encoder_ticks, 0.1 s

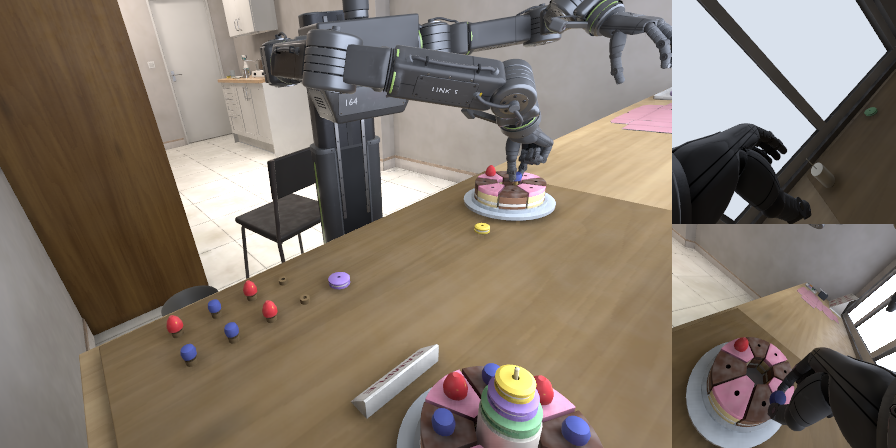R joints 91 3 -105 68 130 -53 -54, 482 132 103, -7 -2 -100, -26 97 0, 7, tips 13 25 104, 13 52 105, 6 38 52, -9 36 47, -18 35 43. L joints 97 80 -87 122 51 -58 56, 543 331 271, 37 2 -93, -93 -5 -37, 60, tips 13 -3 105, 17 -76 105, 4 -75 105, -10 -76 102, -23 -77 91. Torso joints 684. Base. Camera 1001 -426 369, -85 28 -44, 36 93 -11
3089,2085,851,2826,3525,1440,1434,7,13,25,104,13,52,105,6,38,52,-9,36,47,-18,35,43,3157,2956,1058,3433,2626,1384,2684,60,13,-3,105,17,-76,105,4,-75,105,-10,-76,102,-23,-77,91,684,0,0,2048

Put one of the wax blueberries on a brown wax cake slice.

3084,2084,851,2826,3523,1439,1429,0,14,36,101,15,42,102,6,38,52,-9,36,47,-18,35,43,3157,2955,1058,3433,2626,1383,2684,60,13,-3,105,17,-76,105,4,-75,105,-10,-76,102,-23,-77,91,684,0,0,2048
